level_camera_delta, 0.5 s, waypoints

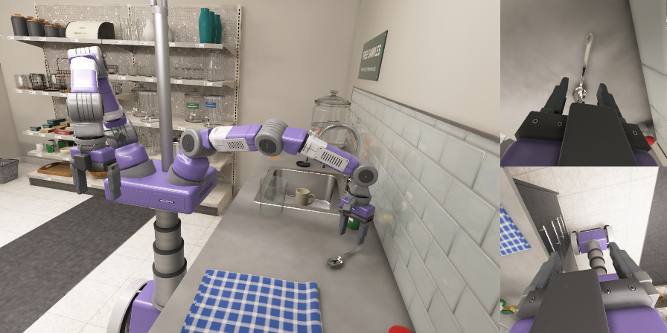R -391 332 668, 0 100 0, -97 0 22, 94. L 360 498 767, 0 100 0, 61 0 -79, 56. Camera 584, 2 34 94, 100 -5 0

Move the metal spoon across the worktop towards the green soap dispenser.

R500500500 L499575502500501500478
